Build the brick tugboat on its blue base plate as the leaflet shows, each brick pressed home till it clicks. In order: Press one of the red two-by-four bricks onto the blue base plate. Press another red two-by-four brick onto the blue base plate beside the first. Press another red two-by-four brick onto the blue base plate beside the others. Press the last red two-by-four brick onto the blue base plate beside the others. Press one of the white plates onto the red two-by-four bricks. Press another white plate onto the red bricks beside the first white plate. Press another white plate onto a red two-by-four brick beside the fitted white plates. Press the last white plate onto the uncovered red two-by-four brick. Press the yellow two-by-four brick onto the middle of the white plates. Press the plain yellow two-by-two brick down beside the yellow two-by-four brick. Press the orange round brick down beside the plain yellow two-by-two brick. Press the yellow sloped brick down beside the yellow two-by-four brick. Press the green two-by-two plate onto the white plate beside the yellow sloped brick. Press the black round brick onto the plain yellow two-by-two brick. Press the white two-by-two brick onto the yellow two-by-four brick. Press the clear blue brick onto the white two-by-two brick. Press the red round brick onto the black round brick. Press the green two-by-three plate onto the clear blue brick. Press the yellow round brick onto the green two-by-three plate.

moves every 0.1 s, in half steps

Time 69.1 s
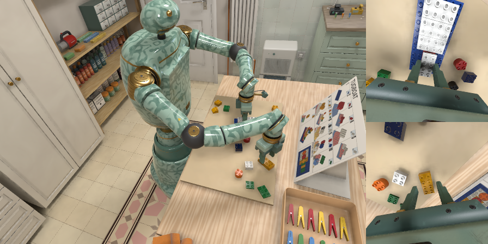C543 R565702394500600500584500554048e493648385 L554701455500600500487500401030e555644527

L499514503
L499514503498500501500
L501508502
hold
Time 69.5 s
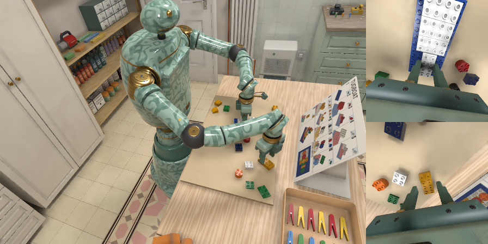C543 R565702394500600500584500554048e493648385 L554703455499600499487499401030e555646528

hold
L498502501
L499502498
L500506500
L500512500
L500520500
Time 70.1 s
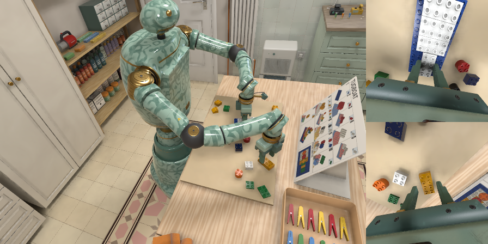C543 R565702394500600500584500554048e493648385 L554704455500600499487499401030e555647528

L500530500
L500526500
L500526500
hold
L502502499
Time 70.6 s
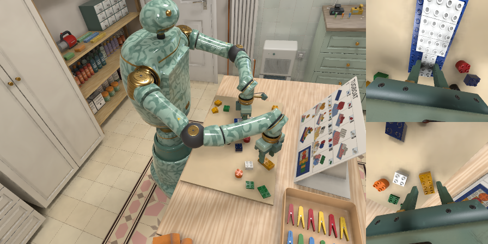C543 R564702394500600500584500554048e493648385 L554704455500600499487499401030e554647527

hold
hold
R498498501
hold
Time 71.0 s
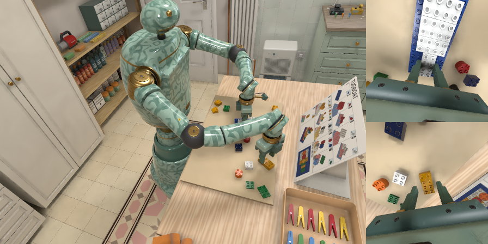C543 R565702394500600500584500554048e493648385 L555704455500600499487499401030e555647527

R500502500
R500512500 L500500500
R500522500
R500528500 L500498500
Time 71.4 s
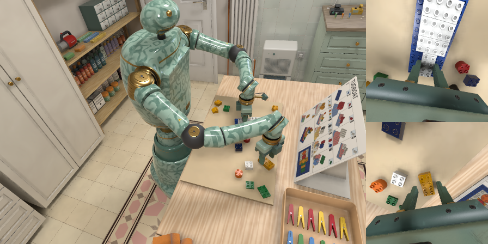C543 R565705394500600500584500554048e493649385 L555704455500600499487499401030e555647527

R500528500
R498518501
R498506501
hold
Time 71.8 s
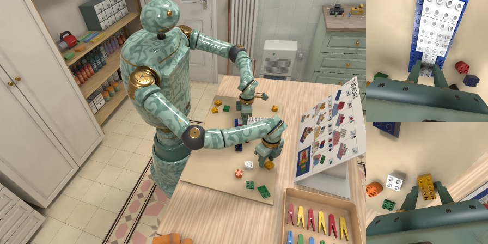C543 R565709394500600500584500554048e493651386 L555704455499600499487499401030e555647527

hold
R500500500500500500460 L498500501500500500516
R500500500500500500460
R499500503500500500467
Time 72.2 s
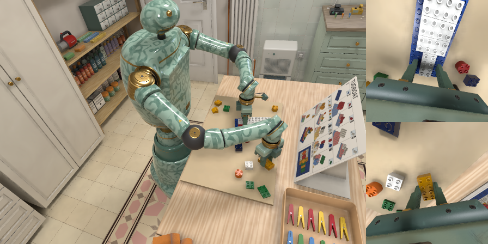C543 R565709394500600500584500554030e493651386 L555704455499600499487499401046e555647527

hold
R498488505500502500500 L498490501
R498468514500506500500 L498478501
R501456536500514500500 L491466514500506500500
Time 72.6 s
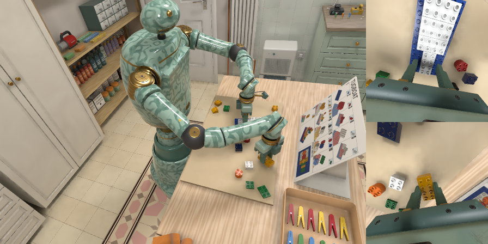C543 R565706395500600500586500552030e493650386 L555702455499600499487499401046e555646527

R498460566500524500500 L478460536500514500500
R500472590500530500500 L466468561499524498500
R501482597501530502500 L457488577500532500500
R500486599501530502500 L450502585501536502500
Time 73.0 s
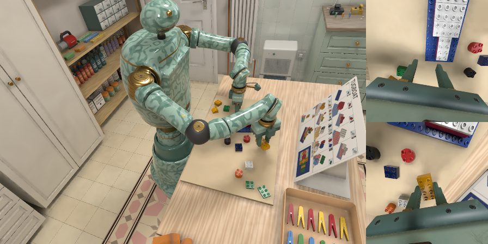C543 R565699416500600500595500530030e497647388 L546696469500600499467499406046e559643539

R499488598500532500500 L448508586502538499500
R499488598502532499500 L449508588502538499500
R500488599502532499500 L449508588503538501500
R502490598501532502500 L449508588503538501500
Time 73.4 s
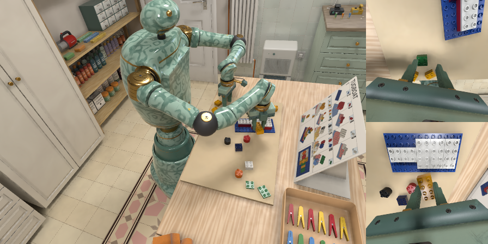C543 R565697437500600500600500506030e503644396 L535698488501600499442500419046e560645554

R501492597501530502500 L448510586501538502500e488520567
R500498581500526500500 L454514576501534502500
R499508555502520499500 L466520556502526499500
R500512530502512499500 L477518534503518501500
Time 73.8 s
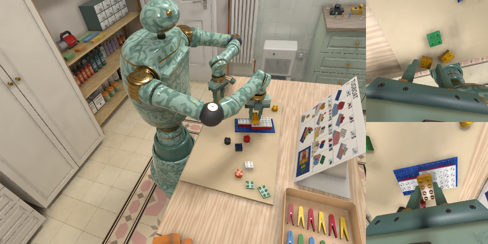C543 R565698453500600500599500488030e510643405 L527701503500600499425500434046e557649567

hold
R499502503500502500500
L498500501500500500500
L498500501
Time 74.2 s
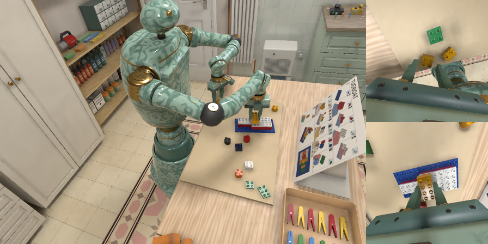C543 R565698454500600500599500487030e510643407 L526702503500600500423500436046e556650569

hold
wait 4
R499504498
R501508497
R501508497
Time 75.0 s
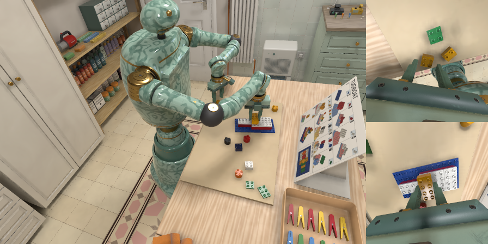C543 R565699453500600500599500487030e510644407 L526702503500600500424500436046e556650569

R499506498
R499504498
hold
R500502500 L500500500
R498504501
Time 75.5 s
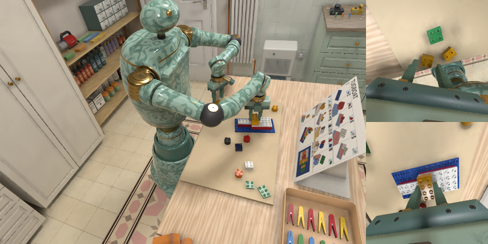C543 R565700453500600500599500487030e510644407 L526702503500600500424500436046e556650569

R500508500
R499512498500500500500
R499522498
R501532497
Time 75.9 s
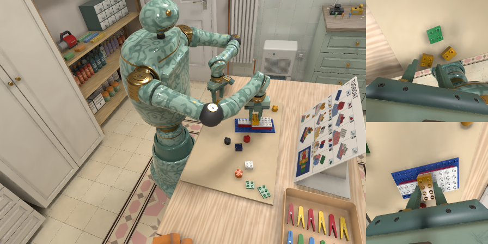C543 R565700453500600499599499487030e510644407 L526702503500600500424500436046e556650569

R501534497
hold
hold
hold
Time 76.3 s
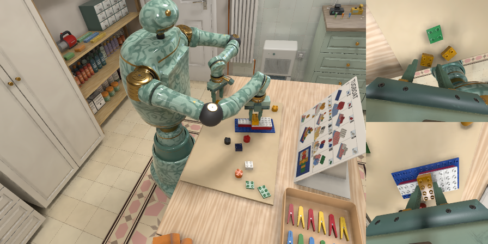C543 R565700453500600500599500487030e510644407 L525702503500600500424500436046e556650569

R499516498
R499502498500502500500
R499500498
hold
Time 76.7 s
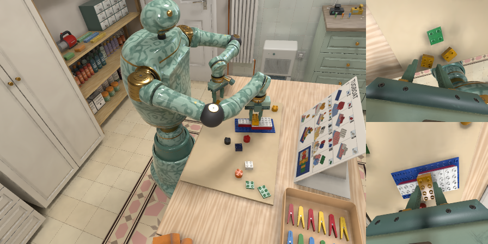C543 R566700453500600500599500486030e510644407 L526702503500600500424500436046e556650569

hold
R498500501
hold
R500502500
R500506500
R500512500
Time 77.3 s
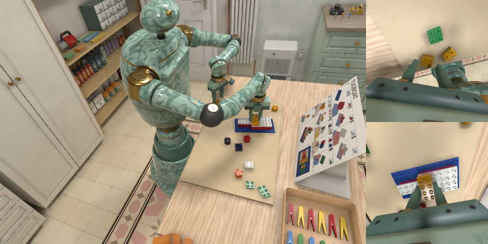C543 R565700453500600500599500486030e510644407 L526702503500600500424500436046e556650569

R500520500
R500530500
R499530498
R499526498500500500500
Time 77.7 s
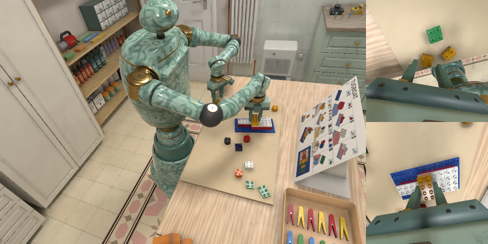C543 R565701453500600500599499486030e510645407 L526702503500600500424500436046e556650569

hold
hold
R500512500 L503512501
R500502500 L504524500500498500500
R500498500 L502528499
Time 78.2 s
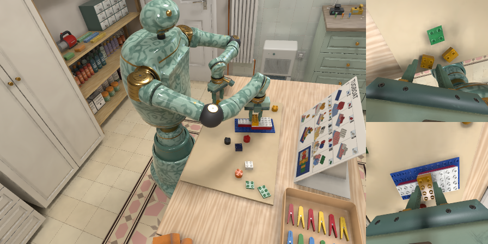C543 R565701453500600500599500486030e510645407 L526705503500600500424500435046e555652569

L500526500
L500516500
L498508501
hold
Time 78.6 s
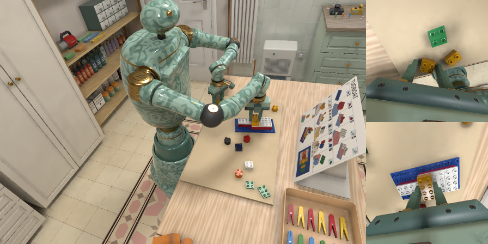C543 R566701453500600500599500486030e510645407 L526709503500600500424500435046e554655570

hold
R498498501500500500516 L498498501500500500460
L498500501500500500460
L500500500500500500468
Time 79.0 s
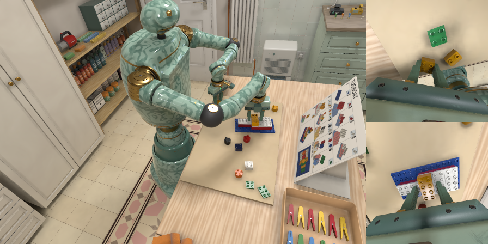C543 R565701453500600500599500486046e510645407 L526709503500600500424500435030e554655570

R500500500
R500498500 L500496500
R500486500 L501476497500496500500
R498472496 L509454491500492500500
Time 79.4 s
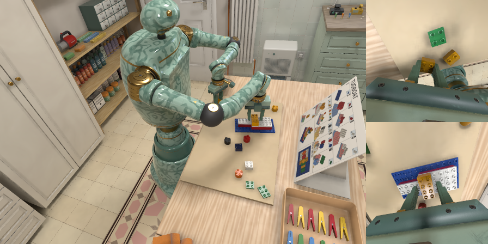C543 R566699453500600500599500486046e510644407 L527705503500600500426500433030e555653569

R487464475500504500500 L529450469500484500500
R475464452500510500500 L550458445500476500500
R467480429500514500500 L561470432500472500500
R462498414500518500500 L566478427500472500500e510484445
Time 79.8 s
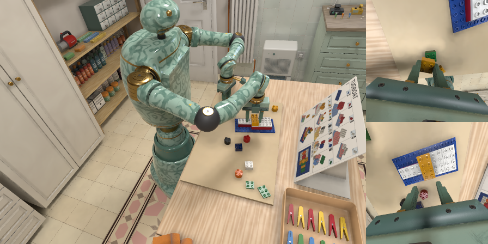C543 R560693441501600499598499478046e505640397 L538697491500600500439500421030e559645561

R457508409501520502500 L568480426500472500500e506490443
R456510408501520502500 L568482426499472498500
R457510409500518500500 L569482428499474498500
R458510411500518500500 L569484428499474498500
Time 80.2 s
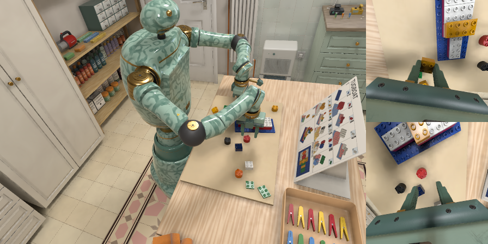C543 R551696420501600500593499464046e492640381 L554693474499600500457500410030e560641548

R459510409500520500500 L568488426499472498500
R460510410501520502500 L566492427499472498500
R457510409499518503500 L569498428498472496500
R458508411498518501500 L564504433498474496500
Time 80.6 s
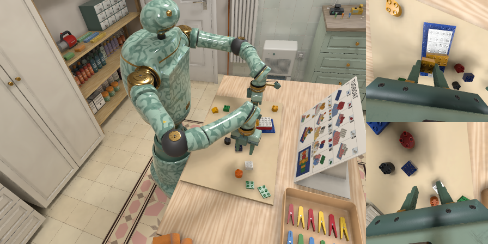C543 R542698400500600500587500450046e477640371 L569691458499600500477500403030e558639532

R458510411500520500500 L549512447499478498500
R461512417500518500500 L532518465499486498500
R471516436500514500500 L517514485
R481518460498510501500 L506506499499498498500
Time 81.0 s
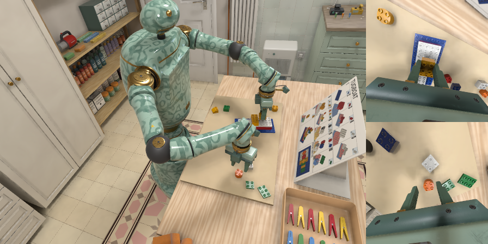C543 R534701384500600500580500440046e465640366 L575694452500600500486500401030e554639521

R491510482
R495504496500502500500
hold
hold
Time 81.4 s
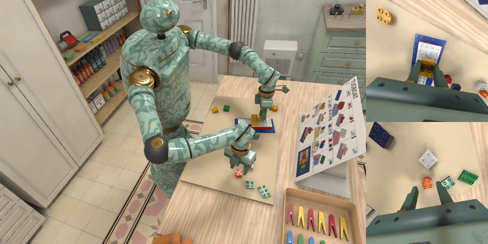C543 R534702382500600500579500439046e463640366 L575694452500600500486500401030e554639521

R500498500
hold
L498502501
L497506499501498497500
L497514499500498496500
L498520501
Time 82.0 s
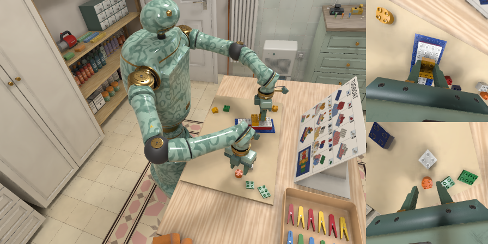C543 R534702382500600500579500439046e463640366 L575695452501600500487500401030e554640521

L499522503
L498516501
L497508499
hold
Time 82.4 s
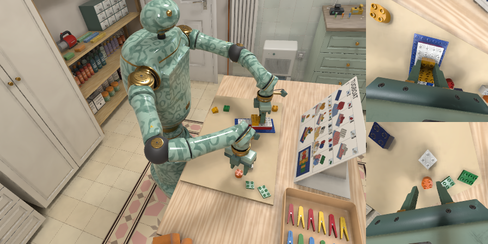C543 R534702382500600500579500439046e463640366 L575699452502600500487500401030e553643521

L500502500
hold
L501504502
L500508500
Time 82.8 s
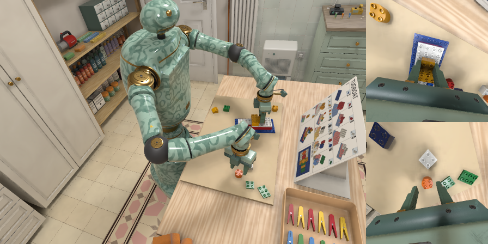C543 R534702382500600500579500439046e463640366 L575700452502600500487500401030e553643521

L500516500
L500526500
L500526500
hold
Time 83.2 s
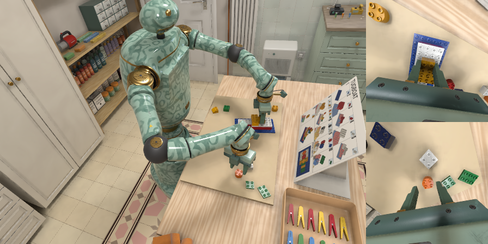C543 R533702383500600500579500439046e463640366 L575701452502600500487500401030e553643521

L500526500
hold
hold
R504512498 L500512500
R504526500 L500500500
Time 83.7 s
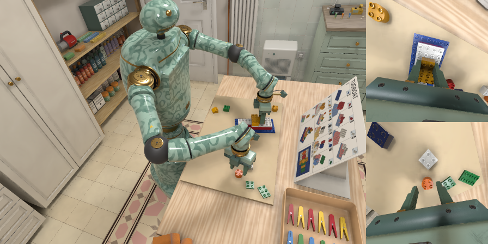C543 R534704382500600500579500438046e463641366 L575701452501600500487500401030e553643521

R503530501 L500498500
R498526501
R498516501
R498506501
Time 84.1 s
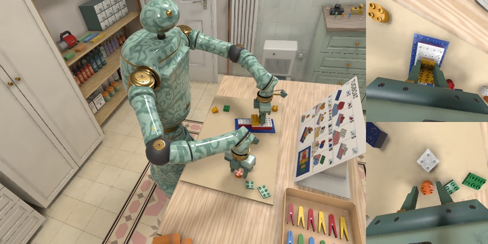C543 R534709382500600500579500439046e464644367 L575700452502600500487500401030e553643521

hold
R500500500
R500500500500500500460 L498498501500500500516
R498500501500500500460
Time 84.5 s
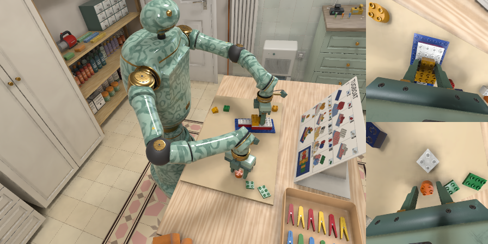C543 R534709382500600500579500439046e464644367 L575700452501600500487500401046e553643521

R498498501500500500460
hold
hold
hold
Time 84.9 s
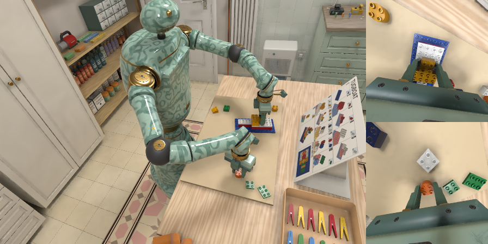C543 R534709382500600500579500439031e464644367 L575700452501600500487500401046e553643521

R500500500500500500469
hold
R499496503 L500498500
R501474506500504500500 L500486500
R506454512500510500500 L495472503
